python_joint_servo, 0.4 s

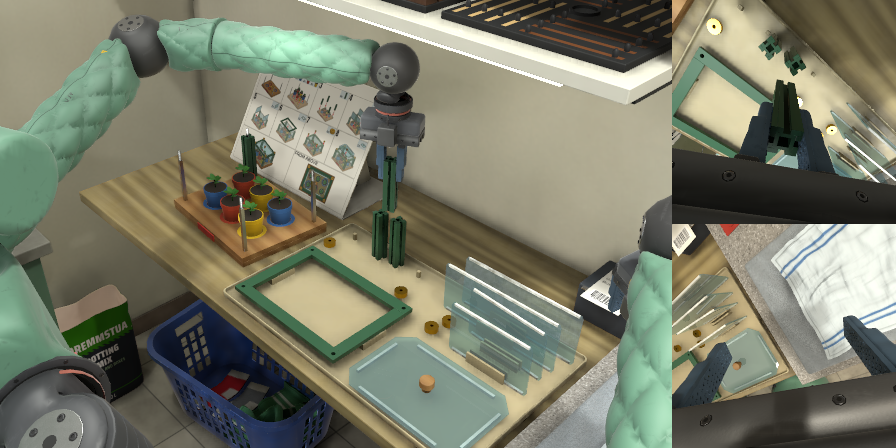R joints 113 81 -86 107 -80 93 -134, 678 -559 308, 31 15 -94, -27 -93 -23, 110. L joints 112 28 -100 91 109 -90 92, 816 39 234, 1 -1 -100, 51 -86 1, 24. Torso joints 554. Base. Camera -44 -835 920, 53 64 -55, 77 -64 0
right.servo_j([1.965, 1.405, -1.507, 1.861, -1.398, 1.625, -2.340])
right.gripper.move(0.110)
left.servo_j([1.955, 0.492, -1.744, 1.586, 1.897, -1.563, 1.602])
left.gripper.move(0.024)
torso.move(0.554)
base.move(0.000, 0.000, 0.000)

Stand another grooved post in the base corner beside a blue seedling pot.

right.servo_j([1.964, 1.405, -1.508, 1.858, -1.398, 1.624, -2.343])
left.servo_j([1.980, 0.667, -1.740, 1.723, 1.897, -1.599, 1.458])
left.gripper.move(0.001)
base.move(0.000, 0.000, -0.001)
